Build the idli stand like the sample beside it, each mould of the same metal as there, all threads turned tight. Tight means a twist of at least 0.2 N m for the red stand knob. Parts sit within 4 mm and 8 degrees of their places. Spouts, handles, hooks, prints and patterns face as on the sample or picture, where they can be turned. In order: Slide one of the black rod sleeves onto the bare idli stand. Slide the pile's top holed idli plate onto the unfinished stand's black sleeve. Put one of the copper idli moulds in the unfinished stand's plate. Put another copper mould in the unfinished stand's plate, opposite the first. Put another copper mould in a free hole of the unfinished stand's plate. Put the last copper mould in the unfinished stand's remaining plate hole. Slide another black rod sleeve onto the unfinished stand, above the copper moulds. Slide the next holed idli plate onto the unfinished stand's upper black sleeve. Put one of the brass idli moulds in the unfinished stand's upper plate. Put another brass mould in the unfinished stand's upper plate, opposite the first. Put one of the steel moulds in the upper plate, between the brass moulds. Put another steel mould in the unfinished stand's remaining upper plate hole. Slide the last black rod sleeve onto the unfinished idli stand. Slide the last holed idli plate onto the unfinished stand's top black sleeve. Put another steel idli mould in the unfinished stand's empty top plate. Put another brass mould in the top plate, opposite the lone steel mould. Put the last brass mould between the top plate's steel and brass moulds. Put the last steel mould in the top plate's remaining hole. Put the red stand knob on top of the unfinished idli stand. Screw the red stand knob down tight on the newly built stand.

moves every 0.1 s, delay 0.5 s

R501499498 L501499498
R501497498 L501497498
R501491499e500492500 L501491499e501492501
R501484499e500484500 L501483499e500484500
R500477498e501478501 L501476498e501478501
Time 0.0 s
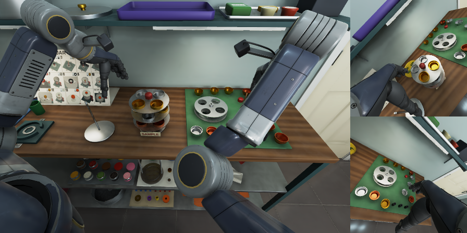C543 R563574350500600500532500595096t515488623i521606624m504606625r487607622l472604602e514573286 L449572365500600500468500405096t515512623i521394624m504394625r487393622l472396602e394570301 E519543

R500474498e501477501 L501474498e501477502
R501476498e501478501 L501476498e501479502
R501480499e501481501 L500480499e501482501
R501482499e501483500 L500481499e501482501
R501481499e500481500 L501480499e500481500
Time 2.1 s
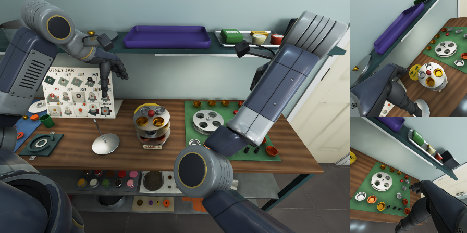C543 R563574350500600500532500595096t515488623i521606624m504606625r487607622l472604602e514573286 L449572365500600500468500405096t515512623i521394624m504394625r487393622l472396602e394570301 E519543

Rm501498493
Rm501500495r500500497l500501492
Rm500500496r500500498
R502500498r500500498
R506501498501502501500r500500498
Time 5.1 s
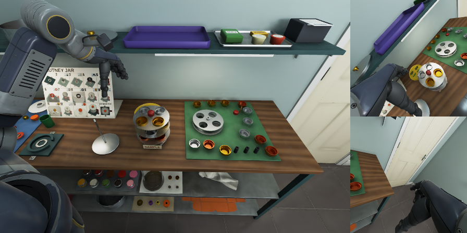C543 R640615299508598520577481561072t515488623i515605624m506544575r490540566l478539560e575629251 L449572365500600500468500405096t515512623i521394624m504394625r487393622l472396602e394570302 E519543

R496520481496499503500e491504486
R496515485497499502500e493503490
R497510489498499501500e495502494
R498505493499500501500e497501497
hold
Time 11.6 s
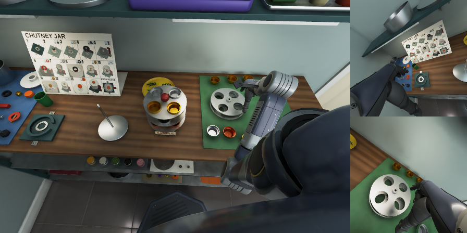C557 R575635358500600500514500599072t515488623i515605624m506544575r490540566l478539560e550632278 L372567301500600500538500408096t515512623i521394624m504394625r487393622l472396602e372565217 E478557

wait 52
R505502491500498501500t500503501i500492502
R510505482500497502500t500511502i500483502
R514508474501496503500t500511501i500484501
R517510468501494504500t500512500i500489500
R521513461500492504500t500510500i500490500
R524515457500492505500t500511500i500488500
R523515459500492505500t500512500i500489500
R520513463500493504500t500510500i500488500
R517511470500494503500t500510500i500494500
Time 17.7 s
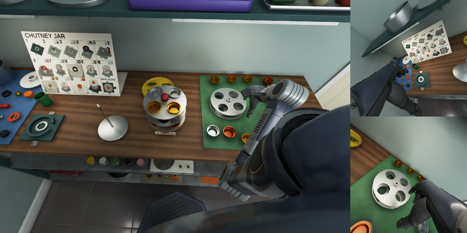C557 R579637350497600500508500600052t515499625i515588626m506544575r490540566l478539560e549632274 L372567301500600500538500408096t515512623i521394624m504394625r487393622l472396602e372565217 E478557

R513509476499495503500t500509500i500495500
R510507483499497502500t500505500
R507506488500498501500t500502499i500493499m500500499r500500499l501500499
R504505493500499501500t500503500i500499500m501500500r499500500
R503504496t500504499i500497499m501500500r500500499
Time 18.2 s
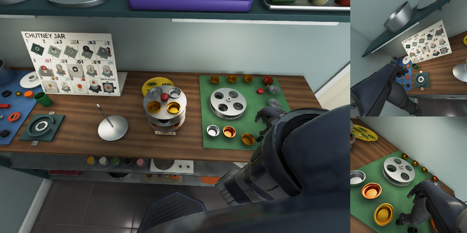C557 R590645329489599500494499600027t515515625i515572626m506543574r490540566l478539560e546633268 L372567301500600500538500408096t515512623i521394624m504394625r487393622l472396602e372565218 E478557

R502503498t500509498i501493498m500500498r500500498l500501498
R501501499t500502500i500501500m499500500r500500501l500501500
Rr500500501l500500501
Ri499505501
R500501500
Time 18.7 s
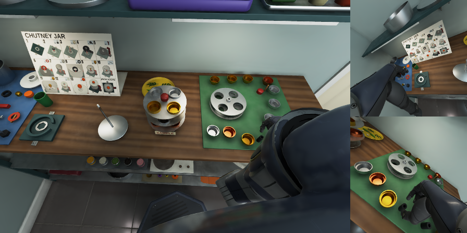C557 R593648322486599499490499599017t515523624i515567625m507543574r490540566l479539559e547633268 L372567301500600500538500408096t515512623i521394624m504394625r487393622l472396602e372565218 E478557

R501508500
R501515500t500504500i500496500
R500515500t500505500
R500511500t500505500i500495500
R501505499t500504500i500495500
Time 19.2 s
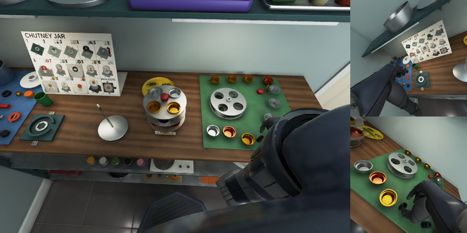C557 R594649322486599499490500599014t515526624i515567625m506543574r490540566l479539560e547633268 L372567301500600500538500408096t515512623i521394624m504394625r487393622l472396602e372565218 E478557

Rt500504500i500495500
R501500499t500504500i501495500
Rt500502499i500497499
Rt501506498i501493498m500500498r500501498l500500498
Rm500500497r500500497l501500497
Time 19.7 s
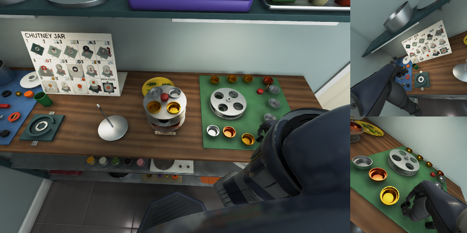C557 R594655322486599499490500599007t515531624i515563625m506543574r490540566l479539560e545633266 L372567301500600500538500408096t515512623i521394624m504394625r487393622l472396602e372565218 E478557

R501498499t500508498i501493498r500500497
R501490499m500500497r500500497l501501497
R499481500500499500500m500500497r500500497
R492474503t501508498m500500497r500500497l500500498
R484470507500498500500m500500497r500500497l500500498
